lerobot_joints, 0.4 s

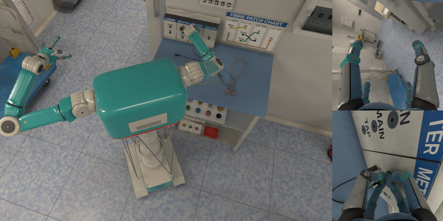R joints 25 46 -11 88 13 -76 101, 570 -539 130, 56 -46 -69, -10 -86 49, 5, tips 0 -14 120, 6 0 116, 0 4 116, -13 0 120. L joints -13 83 45 137 89 -58 92, 382 357 428, 80 -37 -47, -54 -79 -30, 126, tips 0 73 123, 73 0 123, 0 -73 123, -73 0 123. Torso joints 542. Base. Camera -652 70 1364, 47 -14 -87, -30 -95 -1
{"right_j1.pos": 24.9, "right_j2.pos": 45.9, "right_j3.pos": -11.3, "right_j4.pos": 88.4, "right_j5.pos": 12.6, "right_j6.pos": -75.7, "right_j7.pos": 101.1, "right_grip.pos": 4, "right_thumb_x.pos": 0.0, "right_thumb_y.pos": -13.6, "right_thumb_z.pos": 119.9, "right_index_x.pos": 5.7, "right_index_y.pos": 0.0, "right_index_z.pos": 116.3, "right_middle_x.pos": 0.0, "right_middle_y.pos": 4.3, "right_middle_z.pos": 115.8, "right_ring_x.pos": -13.2, "right_ring_y.pos": 0.0, "right_ring_z.pos": 120.4, "left_j1.pos": -12.6, "left_j2.pos": 83.1, "left_j3.pos": 44.8, "left_j4.pos": 137.2, "left_j5.pos": 89.2, "left_j6.pos": -57.7, "left_j7.pos": 91.6, "left_grip.pos": 100, "left_thumb_x.pos": 0.0, "left_thumb_y.pos": 72.7, "left_thumb_z.pos": 123.1, "left_index_x.pos": 72.8, "left_index_y.pos": 0.0, "left_index_z.pos": 123.1, "left_middle_x.pos": 0.0, "left_middle_y.pos": -72.8, "left_middle_z.pos": 123.1, "left_ring_x.pos": -72.8, "left_ring_y.pos": 0.0, "left_ring_z.pos": 123.1, "t1.pos": 542.5, "forward.pos": 0.0, "left.pos": 0.0, "turn_left.pos": 0.0}

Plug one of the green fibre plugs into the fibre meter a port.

{"right_j1.pos": 24.7, "right_j2.pos": 45.0, "right_j3.pos": -11.9, "right_j4.pos": 85.9, "right_j5.pos": 8.2, "right_j6.pos": -70.3, "right_j7.pos": 102.7, "right_grip.pos": 0, "right_thumb_x.pos": 0.0, "right_thumb_y.pos": 5.4, "right_thumb_z.pos": 106.9, "right_index_x.pos": -14.3, "right_index_y.pos": 0.0, "right_index_z.pos": 100.3, "right_middle_x.pos": 0.0, "right_middle_y.pos": -13.9, "right_middle_z.pos": 100.4, "right_ring_x.pos": 15.7, "right_ring_y.pos": -1.0, "right_ring_z.pos": 97.4, "left_j1.pos": -12.3, "left_j2.pos": 83.8, "left_j3.pos": 43.9, "left_j4.pos": 136.9, "left_j5.pos": 88.9, "left_j6.pos": -57.1, "left_j7.pos": 92.0, "left_grip.pos": 100, "left_thumb_x.pos": 0.0, "left_thumb_y.pos": 72.7, "left_thumb_z.pos": 123.1, "left_index_x.pos": 72.8, "left_index_y.pos": 0.0, "left_index_z.pos": 123.1, "left_middle_x.pos": 0.0, "left_middle_y.pos": -72.8, "left_middle_z.pos": 123.1, "left_ring_x.pos": -72.8, "left_ring_y.pos": 0.0, "left_ring_z.pos": 123.1, "t1.pos": 542.4, "forward.pos": 0.0, "left.pos": 0.0, "turn_left.pos": 0.0}
